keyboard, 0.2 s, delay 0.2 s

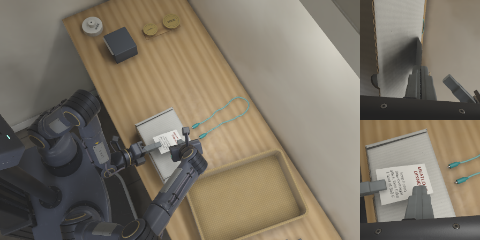R 34 1397 452, -19 81 56, 96 2 29, 0. L -53 1446 456, 84 29 45, 26 -96 14, 0. Base. Camera 1571, 2 93 36, 100 -2 0

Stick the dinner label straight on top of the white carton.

R> a4 f22 w8 k1 L> f8
